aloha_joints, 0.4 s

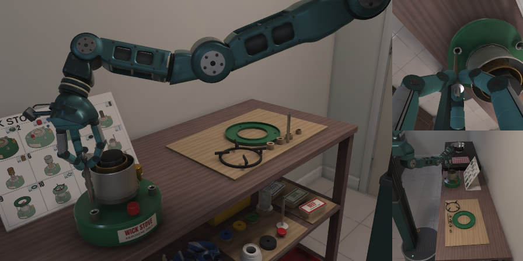R joints -55 64 41 33 -82 125, 392 543 223, 0 0 -100, 38 -93 0, 6, tips 0 -11 152, 9 5 152, -11 6 152. Torso joints 764. Base. Camera -282 750 557, 72 -57 -39, -64 -77 -6
[-0.954, 1.114, 0.723, 0.580, -1.435, 2.175, 0.04, 0.000, -0.011, 0.152, 0.009, 0.005, 0.152, -0.011, 0.006, 0.152, 0.764, 0.000, 0.000, 0.000]

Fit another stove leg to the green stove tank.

[-0.959, 1.104, 0.639, 0.569, -1.354, 2.123, 0.00, 0.000, 0.000, 0.146, -0.006, -0.003, 0.143, 0.003, -0.004, 0.143, 0.764, 0.000, 0.000, 0.000]
